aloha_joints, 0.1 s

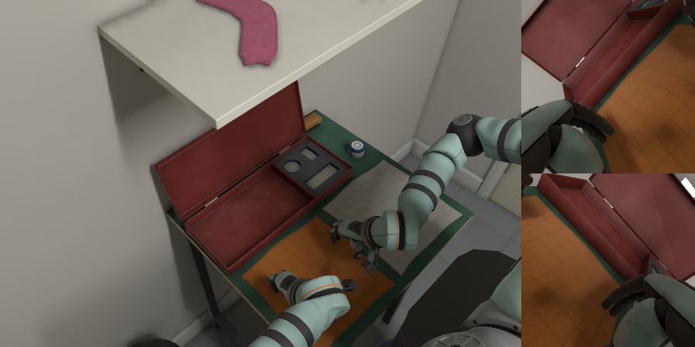R joints 62 23 -84 112 60 -118 143, 372 16 39, 0 0 -100, 100 -2 0, 49, tips 12 9 104, 18 70 105, 4 71 105. L joints 50 65 -81 132 40 -85 118, 375 196 40, 0 -1 -100, -100 2 0, 50, tips 13 -8 104, 18 -71 105, 4 -70 105. Torso joints 278. Base. Camera 110 470 919, 49 -40 -77, -67 -74 -4
[0.869, 1.142, -1.409, 2.311, 0.690, -1.486, 2.055, 0.62, 0.013, -0.008, 0.104, 0.018, -0.071, 0.105, 0.004, -0.070, 0.105, 1.077, 0.395, -1.462, 1.960, 1.044, -2.062, 2.488, 0.61, 0.012, 0.009, 0.104, 0.018, 0.070, 0.105, 0.004, 0.071, 0.105, 0.278, 0.000, 0.000, 0.000]

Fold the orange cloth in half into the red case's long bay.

[0.842, 1.114, -1.419, 2.263, 0.639, -1.454, 2.045, 0.62, 0.012, -0.007, 0.104, 0.018, -0.070, 0.105, 0.004, -0.071, 0.106, 1.057, 0.388, -1.486, 1.923, 0.986, -2.008, 2.463, 0.61, 0.012, 0.008, 0.104, 0.018, 0.071, 0.105, 0.004, 0.071, 0.106, 0.278, 0.000, 0.000, 0.000]
